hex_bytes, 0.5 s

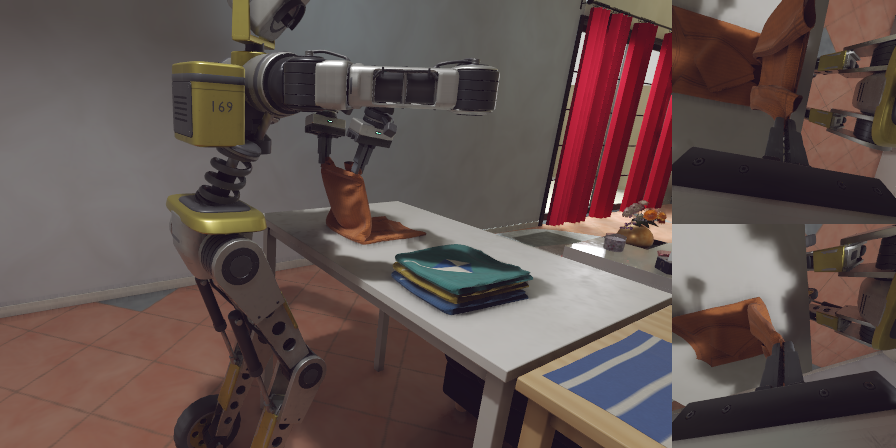R 67 162 1093, -26 96 14, -81 -14 -57, 4. L -25 164 1239, 1 96 -29, -85 -14 -50, 4. Base. Camera 1130, 2 28 96, 100 -6 0

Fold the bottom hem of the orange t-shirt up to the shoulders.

7EF7F07AB7F07F47F4F298137EE7AB7ED80F7FBF13800800800
